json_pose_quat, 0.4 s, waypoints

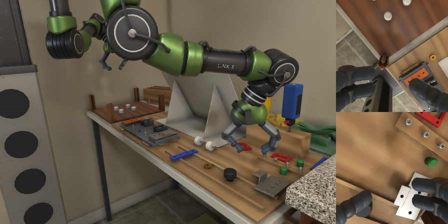R 397 -346 75, 10 -8 -99, 59 -80 13, 47, tips 0 -33 129, 12 32 131, -12 31 131. L 327 422 264, 0 0 -100, 75 -66 0, 40, tips 0 29 129, 12 -28 131, -12 -28 131. Base. Camera -106 -692 366, 53 80 -28, 82 -57 -5
{"right": {"position": [0.397, -0.346, 0.075], "rotation": [0.055, 0.947, 0.313, 0.034], "gripper": 0.047, "thumb": [0.000, -0.033, 0.129], "index": [0.012, 0.032, 0.131], "middle": [-0.012, 0.031, 0.131]}, "left": {"position": [0.327, 0.422, 0.264], "rotation": [0.000, 0.911, 0.413, -0.002], "gripper": 0.040, "thumb": [0.000, 0.029, 0.129], "index": [0.012, -0.028, 0.131], "middle": [-0.012, -0.028, 0.131]}, "base": [0.000, 0.000, 0.000]}

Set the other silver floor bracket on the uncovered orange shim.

{"right": {"position": [0.417, -0.418, 0.049], "rotation": [-0.004, 0.996, 0.074, -0.045], "thumb": [0.000, -0.033, 0.130], "middle": [-0.012, 0.032, 0.131]}, "left": {"middle": [-0.012, -0.027, 0.131]}}
